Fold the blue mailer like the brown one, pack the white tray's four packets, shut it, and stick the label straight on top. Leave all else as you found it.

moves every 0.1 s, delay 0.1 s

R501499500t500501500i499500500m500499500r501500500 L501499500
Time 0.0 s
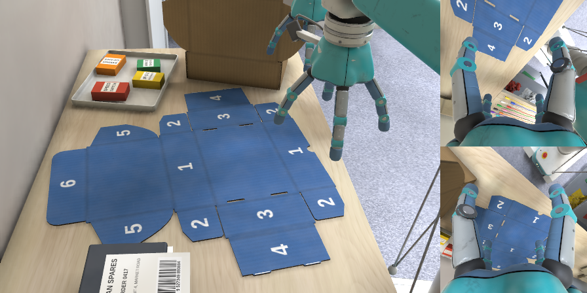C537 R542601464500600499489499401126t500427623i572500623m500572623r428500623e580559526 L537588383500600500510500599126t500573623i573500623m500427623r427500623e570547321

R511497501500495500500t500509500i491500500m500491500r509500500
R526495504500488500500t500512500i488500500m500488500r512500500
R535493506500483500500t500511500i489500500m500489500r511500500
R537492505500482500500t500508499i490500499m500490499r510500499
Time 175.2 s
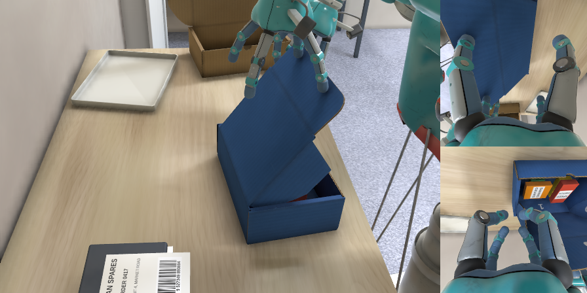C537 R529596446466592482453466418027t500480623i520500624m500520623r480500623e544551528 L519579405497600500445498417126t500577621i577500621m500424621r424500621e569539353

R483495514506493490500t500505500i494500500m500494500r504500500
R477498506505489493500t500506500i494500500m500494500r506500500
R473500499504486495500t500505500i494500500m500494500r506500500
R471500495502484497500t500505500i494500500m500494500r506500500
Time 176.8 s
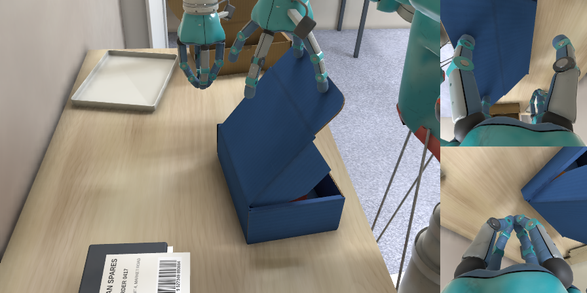C537 R490603430501599489521489403000t500494624i507500625m500507625r493500625e529563493 L519579405497600500445498417126t500577621i577500621m500423621r424500621e569539353

R506520456506500501500e500504451 L504501501499500501500
R506520458506500501500 L517509504499500505500
R506523464505500500500r508500496 L530519506498500509500
R505528478503500500500t500505497 L533525506498500511500
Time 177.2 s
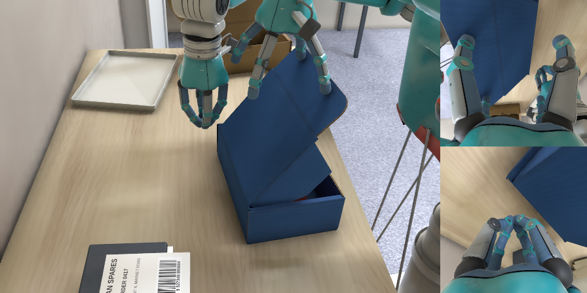C537 R492613411500600498522498402000t500494624i507500625m500507625r493500625e530566472 L523583406492600499445495417126t500577621i577500621m500423621r424500621e571537348

R504531493i491500496 L531528507498500511500
R505521501m500492496 L529530507497500511500
R508506502 L526528505498500510500m500501500e506491500
R506499501500500501500t500505497 L516516503499501506500
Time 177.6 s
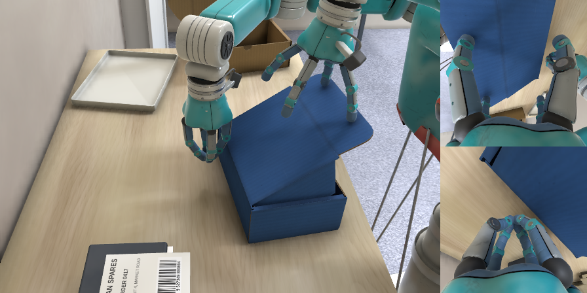C537 R494623408501600500522500402000t500493624i507500625m500507625r493500625e529571471 L535596408475597495447482417126t500577621i577500621m500423621r424500621e574533344

Ri492500495m500492495 L506504501
L501500500500500500500
hold
Rr507500496
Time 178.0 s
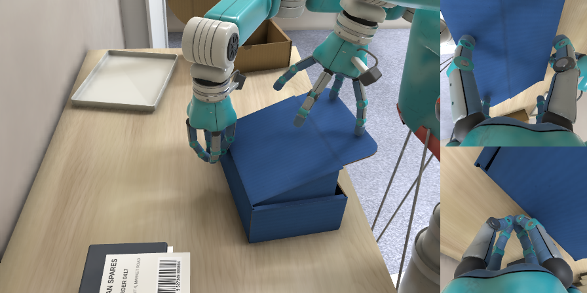C537 R494623408500600500522500402000t500493624i507500624m500507624r493500625e529571472 L537598408472596495448480417126t500577621i576500621m500424621r424500621e574533344

hold
R501498501m500493496 L501500501
Ri493500496 L504509502499500503500
Rt500504497 L508521503499500507500
